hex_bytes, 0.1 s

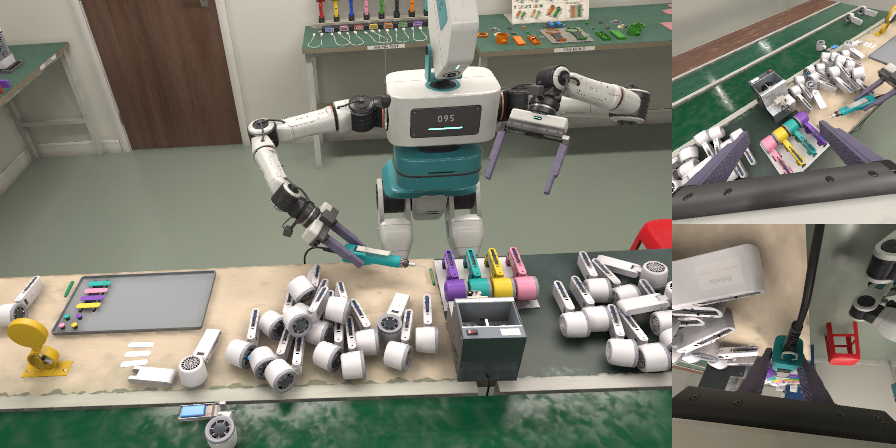R 9 943 1072, 74 63 -24, 31 0 95, 45. L 389 709 1049, -38 71 -59, -84 0 54, 128. Base. Camera 1752, -4 61 79, 100 6 0

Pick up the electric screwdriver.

73B8887767B187179DBAC800800800800800800000800800800
